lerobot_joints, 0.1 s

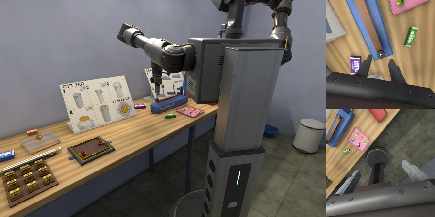R joints 142 26 -90 121 -83 52 -172, 353 -157 478, 0 0 -100, 0 -100 0, 110. L joints 110 34 -125 111 -62 7 74, 495 269 151, 0 0 -100, -100 -1 0, 44. Torso joints 781. Base. Camera -757 459 563, 91 -17 -39, -18 -98 1
{"right_j1.pos": 142.3, "right_j2.pos": 26.3, "right_j3.pos": -90.0, "right_j4.pos": 121.2, "right_j5.pos": -83.5, "right_j6.pos": 52.0, "right_j7.pos": -171.9, "right_grip.pos": 100, "left_j1.pos": 109.5, "left_j2.pos": 34.0, "left_j3.pos": -124.9, "left_j4.pos": 110.6, "left_j5.pos": -62.4, "left_j6.pos": 7.1, "left_j7.pos": 73.7, "left_grip.pos": 40, "t1.pos": 780.6, "forward.pos": 0.0, "left.pos": 0.0, "turn_left.pos": 0.0}

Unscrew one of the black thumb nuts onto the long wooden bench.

{"right_j1.pos": 142.3, "right_j2.pos": 26.4, "right_j3.pos": -90.0, "right_j4.pos": 121.2, "right_j5.pos": -83.5, "right_j6.pos": 52.0, "right_j7.pos": -171.9, "right_grip.pos": 100, "left_j1.pos": 107.5, "left_j2.pos": 34.3, "left_j3.pos": -124.4, "left_j4.pos": 110.4, "left_j5.pos": -62.5, "left_j6.pos": 5.4, "left_j7.pos": 72.3, "left_grip.pos": 40, "t1.pos": 780.4, "forward.pos": 0.0, "left.pos": 0.0, "turn_left.pos": 0.0}
